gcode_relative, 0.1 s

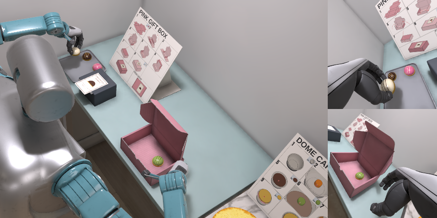R 410 -244 116, 3 22 -97, 97 24 8, 50, tips 15 14 124, 21 79 125, 4 79 125. L 534 491 116, 1 0 -100, -93 -37 -2, 32, tips 15 -22 124, 21 -69 125, 4 -69 126. Base. Camera -227 -692 1319, 51 43 -74, 73 -67 11

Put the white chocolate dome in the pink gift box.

T1 G91 G1 X0.0 Y0.0 Z0.0 A0.0 B0.0 C0.0 S49.7
T2 G91 G1 X-7.2 Y-25.4 Z-0.4 A0.2 B0.0 C-4.7 S16.8
